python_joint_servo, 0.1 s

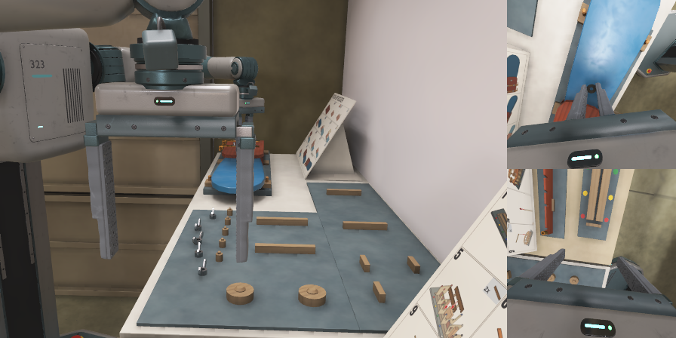R joints 101 55 -93 88 -84 96 -73, 641 -419 177, 0 0 -100, -96 -28 0, 128. L joints 96 89 -95 125 91 -90 -8, 405 495 94, 0 -1 -100, -69 -72 1, 21. Torso joints 642. Base. Camera 837 -777 360, -29 93 -24, 95 30 2
right.servo_j([1.757, 0.962, -1.626, 1.529, -1.472, 1.667, -1.281])
right.gripper.move(0.128)
left.servo_j([1.675, 1.556, -1.665, 2.180, 1.583, -1.571, -0.143])
left.gripper.move(0.021)
torso.move(0.642)
base.move(0.000, 0.000, 0.000)

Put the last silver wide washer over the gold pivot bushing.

right.servo_j([1.757, 0.961, -1.627, 1.528, -1.472, 1.667, -1.281])
left.servo_j([1.663, 1.671, -1.636, 2.076, 1.575, -1.597, -0.361])
left.gripper.move(0.000)
